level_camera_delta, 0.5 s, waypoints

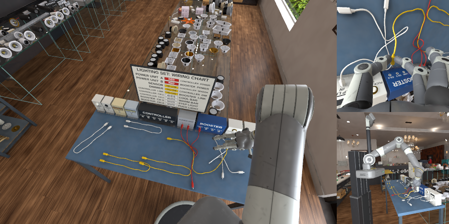R 361 853 360, -40 91 8, -91 -41 9, 5, tips 0 -15 175, 30 94 176, 0 13 177, -30 96 176. Base. Head 48 54. Camera 969, 0 81 59, 100 0 0

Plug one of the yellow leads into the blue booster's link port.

R391554572504515519495t500521489i500500500m500468483r500500500 B500500500
